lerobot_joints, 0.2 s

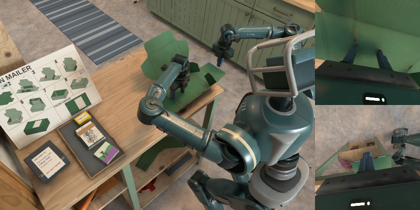R joints 108 55 -103 104 -80 89 -43, 454 -265 866, 1 0 -100, -100 0 -1, 0. L joints 103 24 -97 96 -78 87 -111, 455 64 865, 1 0 -100, -1 -100 0, 57. Torso joints 243. Base. Camera -89 662 1761, 48 -41 -77, -67 -75 -2
{"right_j1.pos": 107.6, "right_j2.pos": 55.1, "right_j3.pos": -102.7, "right_j4.pos": 103.6, "right_j5.pos": -80.1, "right_j6.pos": 89.4, "right_j7.pos": -42.7, "right_grip.pos": 0, "left_j1.pos": 103.3, "left_j2.pos": 24.5, "left_j3.pos": -97.1, "left_j4.pos": 95.6, "left_j5.pos": -78.5, "left_j6.pos": 87.1, "left_j7.pos": -110.6, "left_grip.pos": 52, "t1.pos": 243.3, "forward.pos": 0.0, "left.pos": 0.0, "turn_left.pos": 0.0}

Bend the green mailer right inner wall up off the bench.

{"right_j1.pos": 107.3, "right_j2.pos": 55.2, "right_j3.pos": -102.8, "right_j4.pos": 103.7, "right_j5.pos": -80.4, "right_j6.pos": 89.1, "right_j7.pos": -42.7, "right_grip.pos": 4, "left_j1.pos": 102.7, "left_j2.pos": 24.8, "left_j3.pos": -97.5, "left_j4.pos": 96.1, "left_j5.pos": -78.9, "left_j6.pos": 86.3, "left_j7.pos": -110.3, "left_grip.pos": 52, "t1.pos": 242.9, "forward.pos": -0.1, "left.pos": -0.1, "turn_left.pos": 0.0}
